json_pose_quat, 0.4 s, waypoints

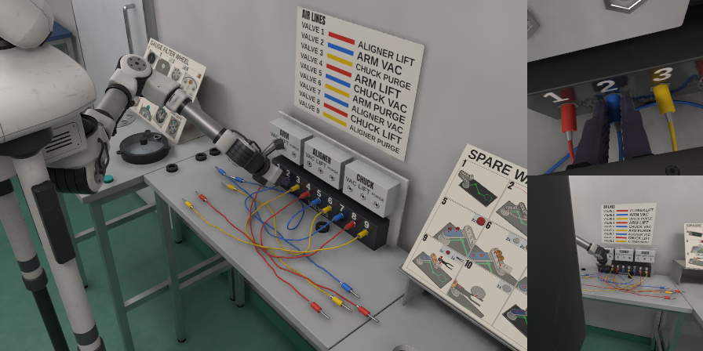R 823 -81 53, 70 -6 -71, -9 -100 0, 13. Camera -101 -963 917, 57 60 -55, 72 -69 -1
{"arm": {"position": [0.823, -0.081, 0.053], "rotation": [0.016, 0.923, -0.042, 0.382], "gripper": 0.013}}

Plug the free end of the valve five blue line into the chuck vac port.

{"arm": {"position": [0.822, -0.081, 0.053], "gripper": 0.028}}
